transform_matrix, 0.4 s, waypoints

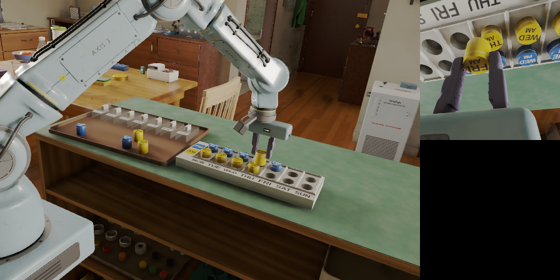R 569 -305 93, 0 0 -100, 2 100 0, 29. Base. Camera -247 -546 469, 83 39 -39, 45 -89 8
matrix: -1.000 0.017 -0.001 0.569 0.017 1.000 0.005 -0.305 0.001 0.005 -1.000 0.093; gripper: 0.029
base: 0.000 0.000 0.000

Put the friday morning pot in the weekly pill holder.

matrix: -1.000 0.018 0.002 0.572 0.018 1.000 0.003 -0.338 -0.002 0.003 -1.000 0.087; gripper: 0.026
base: 0.000 0.001 0.000
